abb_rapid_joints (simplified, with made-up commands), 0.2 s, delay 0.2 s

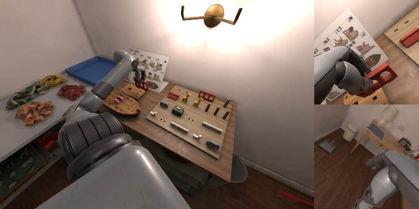R joints 82 120 -67 119 -101 95 -95, 421 -437 341, 0 0 -100, 36 -93 0, 96, tips 17 -13 122, 29 106 123, 6 107 125, -18 107 121. L joints -18 57 37 104 59 -74 6, 419 646 182, 0 0 -100, -95 -32 0, 5, tips 16 -37 123, 25 -59 125, 6 -59 125, -14 -43 56. Torso joints 657. Base. Head 52 46. Camera 100 63 613, 43 55 -72, 78 -62 0
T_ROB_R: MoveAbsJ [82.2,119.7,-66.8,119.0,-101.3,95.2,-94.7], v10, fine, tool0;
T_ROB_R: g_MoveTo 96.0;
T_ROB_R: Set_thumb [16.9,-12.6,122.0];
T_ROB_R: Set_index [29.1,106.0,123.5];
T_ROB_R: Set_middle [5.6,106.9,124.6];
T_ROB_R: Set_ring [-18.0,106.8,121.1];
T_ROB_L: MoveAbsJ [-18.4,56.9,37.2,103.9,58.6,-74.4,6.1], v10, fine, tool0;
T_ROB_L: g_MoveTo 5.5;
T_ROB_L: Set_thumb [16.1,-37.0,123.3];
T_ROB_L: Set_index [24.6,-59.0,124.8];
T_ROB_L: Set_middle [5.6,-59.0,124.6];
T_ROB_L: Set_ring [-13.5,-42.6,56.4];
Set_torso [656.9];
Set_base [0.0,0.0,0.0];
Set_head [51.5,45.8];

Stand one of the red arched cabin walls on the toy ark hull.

T_ROB_R: Set_thumb [16.8,-12.6,122.0];
T_ROB_L: MoveAbsJ [-28.1,50.5,50.2,104.4,64.2,-76.2,-5.9], v300, fine, tool0;
T_ROB_L: g_MoveTo 0.0;
T_ROB_L: Set_thumb [22.6,-71.9,105.3];
T_ROB_L: Set_index [22.6,-40.0,116.9];
T_ROB_L: Set_middle [5.6,-41.1,115.5];
T_ROB_L: Set_ring [-13.3,-42.2,57.1];
